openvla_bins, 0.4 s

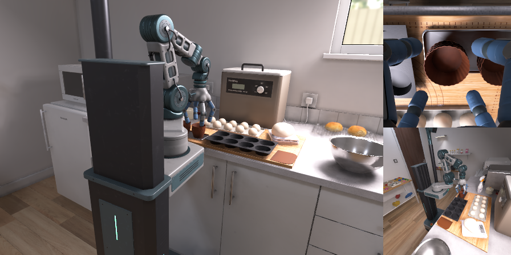R 34 -39 1174, -2 95 31, -23 -31 92, 88, tips 0 -54 157, 54 0 157, 0 53 158, -53 0 157. Base. Camera 1281, 2 -95 -31

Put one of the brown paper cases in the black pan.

128 143 133 128 128 128 115 128 134 128 123 128 128 128 123 128 133 128 128 128 128 128
